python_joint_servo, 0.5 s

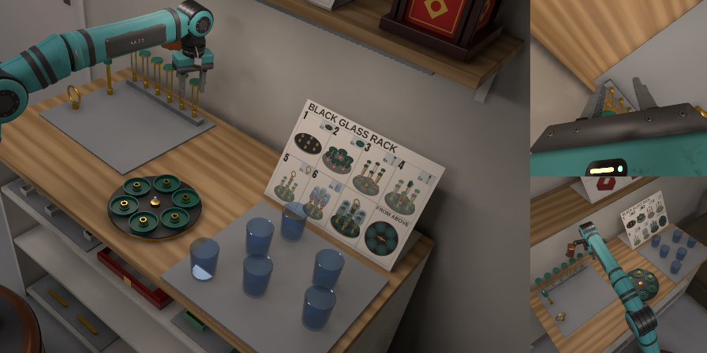R joints 25 24 64 0 92 -77, 813 -349 187, 0 0 -100, -79 61 0, 49. Base. Camera -449 -1083 1064, 73 27 -63, 43 -90 11
arm.servo_j([0.433, 0.412, 1.114, -0.005, 1.612, -1.348])
arm.gripper.move(0.049)
base.move(0.000, 0.000, 0.000)

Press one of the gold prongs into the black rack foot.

arm.servo_j([0.352, 0.552, 0.888, 0.001, 1.694, -1.487])
